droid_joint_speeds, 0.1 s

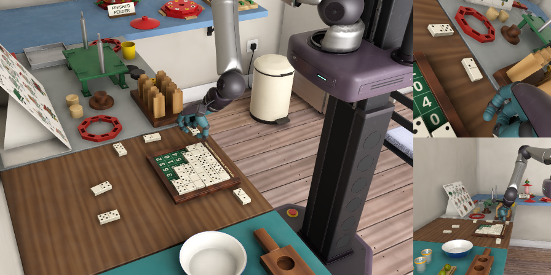R joints 55 80 39 121 40 -71 -32, 404 -152 37, 0 0 -100, 49 -87 0, 17, tips 17 24 107, 17 69 108, 6 43 71, -10 40 62, -22 40 56. Torso joints 812. Base. Camera 910 896 869, -38 -72 -58, -89 45 3

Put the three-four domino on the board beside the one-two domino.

[0.73, -0.36, -0.49, -0.09, -1.96, 1.61, -0.61, 0.83, 0.000, 0.000, 0.000, 0.000, 0.000, 0.000, 0.000, 0.000, 0.000, 0.000, 0.003, 0.009, -0.002, 0.000, 0.012, -0.002, 0.000, 0.000, 0.00]
